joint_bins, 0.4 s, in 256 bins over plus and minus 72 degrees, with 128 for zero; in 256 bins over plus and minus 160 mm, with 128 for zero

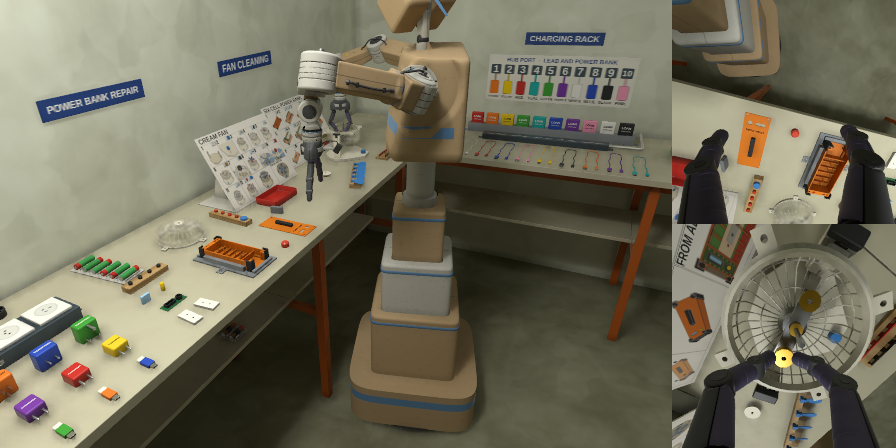R joints 103 57 -130 61 -67 20 -97, 391 -573 982, 0 0 -100, -98 -22 0, 17, tips 0 -17 145, 0 16 145. L joints 114 43 -116 128 -72 8 82, 314 277 1049, 1 0 -100, 0 100 0, 126, tips 0 75 146, 0 -74 147. Torso joints 614. Base. Camera -13 1544 1587, 18 -87 -46, -98 -19 -4

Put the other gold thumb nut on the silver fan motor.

125 128 128 127 130 128 128 5 128 128 128 128 128 128 128 128 128 128 128 128 128 255 128 128 128 128 128 128 128 128 128 128
